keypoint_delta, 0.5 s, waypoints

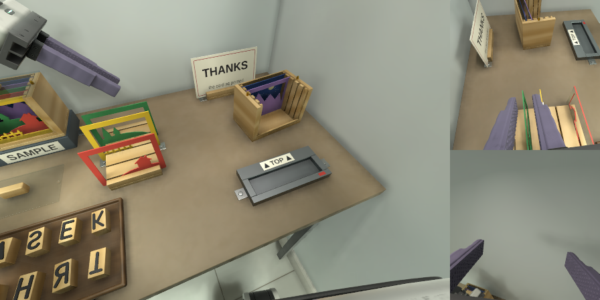R -11 -222 459, -73 37 58, 69 36 63, 128. L -224 224 353, 63 75 20, 38 -8 -92, 24. Camera 387, 0 77 64, 100 0 0

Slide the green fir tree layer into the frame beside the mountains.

R500500500 L445500488500500494501501494
